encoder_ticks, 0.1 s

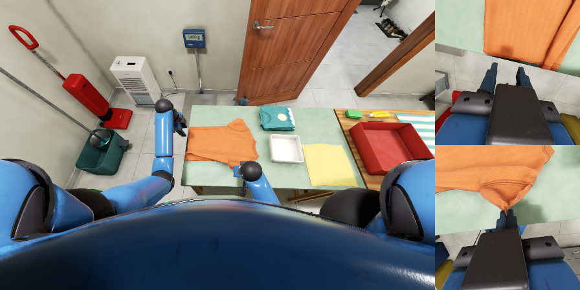R joints -30 -25 135 -8 -97 28, 308 -119 900, 28 0 -96, 0 -100 0, 4. L joints 2 17 95 11 -107 -89, 547 192 911, 9 -17 -98, -100 -1 -9, 43. Torso joints 718. Base. Head 0 63. Camera 93 0 1624, 45 0 -89, 0 -100 0
1708,1766,3589,1959,949,2370,4,2071,2238,3134,2170,829,1041,43,718,0,0,2048,2047,2766

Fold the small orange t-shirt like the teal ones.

1709,1768,3591,1959,945,2368,6,2071,2238,3134,2170,829,1041,43,718,0,0,2048,2048,2766
